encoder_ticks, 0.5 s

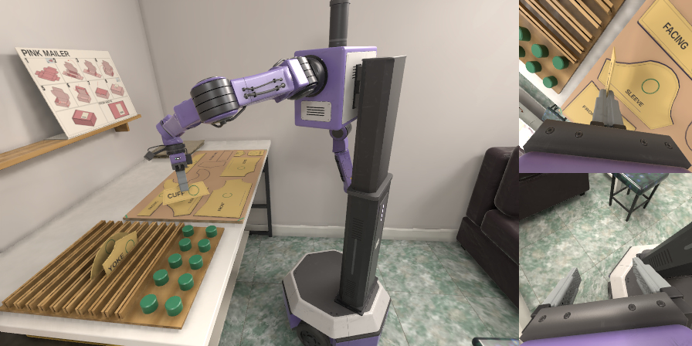R joints 17 6 -5 33 43 -33 -32, -79 -293 466, -65 14 -75, -1 98 19, 94. L joints 59 86 101 102 -67 -103 -70, 382 496 899, -22 12 -97, 85 -47 -25, 1. Torso joints 817. Base. Camera -329 927 1286, 58 -70 -41, -79 -62 -7
2237,2112,1986,2427,2533,1672,1683,94,2725,3023,3195,3204,1282,874,1257,1,817,0,0,2048

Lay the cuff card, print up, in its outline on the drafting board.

2238,2113,1987,2430,2533,1673,1681,94,2748,2736,3207,3182,1241,626,1265,0,817,0,0,2048
